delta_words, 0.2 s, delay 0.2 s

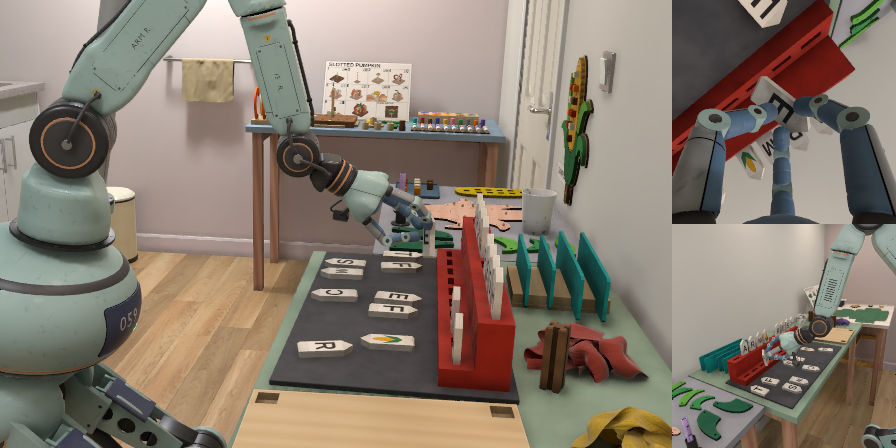R 154 364 1269, 84 53 8, 47 -80 36, 22, tips 0 -16 144, 20 8 146, -19 8 146. Base. Camera 1204, 1 27 96, 100 -2 0

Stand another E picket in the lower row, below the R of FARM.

R right 30 down 4 near 20 tipaway 15 cw 21 tipright 4 close 15t500500500i492498497m509499497 B500500500
